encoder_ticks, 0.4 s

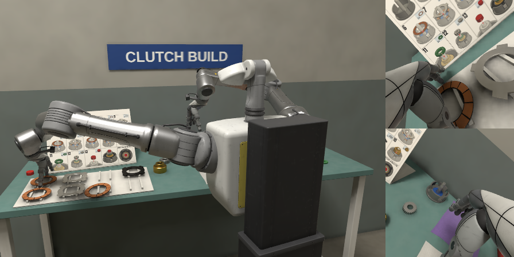R joints 101 42 -65 103 -108 94 -99, 562 16 212, 0 0 -100, 100 0 0, 104, tips 9 -10 133, 25 112 135, 7 113 135, -11 113 131. L joints 87 91 -112 70 136 -36 -33, 614 700 25, -2 0 -100, -99 15 2, 104, tips 9 8 133, 27 -142 118, 6 -125 134, -15 -141 119. Torso joints 646. Base. Camera -757 542 564, 90 -36 -25, -37 -93 0
3195,2521,1313,3216,822,3121,917,104,9,-10,133,25,112,135,7,113,135,-11,113,131,3039,3078,774,2849,3598,1635,1678,104,9,8,133,27,-142,118,6,-125,134,-15,-141,119,646,0,0,2048

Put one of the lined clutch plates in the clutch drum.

3195,2521,1313,3216,822,3121,917,104,9,-10,133,25,112,135,7,113,135,-11,113,131,3033,3076,777,2848,3601,1640,1674,104,9,12,132,28,-141,119,6,-125,134,-15,-141,119,646,0,0,2048
